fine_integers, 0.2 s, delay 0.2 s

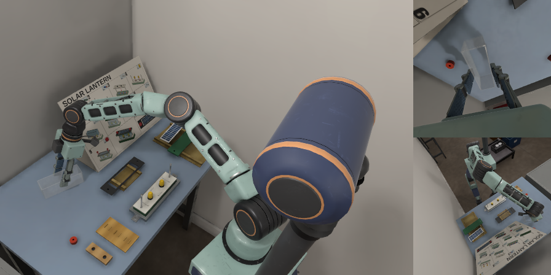R 670 239 58, 5 34 -94, -99 13 0, 47. Base. Camera -92 490 1025, 41 -59 -70, -72 -68 15
67009,23943,5767,-18801,21487,3365,4702,0,0,0

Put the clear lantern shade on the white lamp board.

66962,23937,7311,-18795,21491,3366,4305,4,-1,0
